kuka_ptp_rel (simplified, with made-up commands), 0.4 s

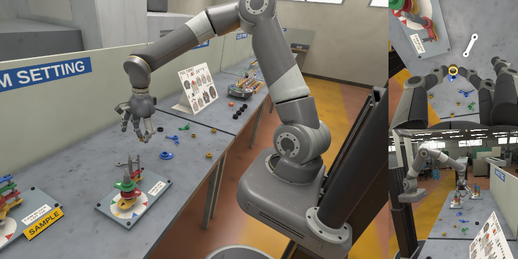R joints 22 34 45 101 -46 66 27, 593 116 1022, 1 0 -100, 98 -18 1, 20, tips 0 -23 175, 30 95 177, 0 20 178, -30 94 176. Torso joints 796. Base. Camera 37 608 1482, 47 -73 -50, -81 -58 9

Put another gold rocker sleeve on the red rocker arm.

PTP_REL {A1 -6.85, A2 -4.04, A3 3.11, A4 1.85, A5 1.63, A6 2.37, A7 8.14}
GRIP(5.0)
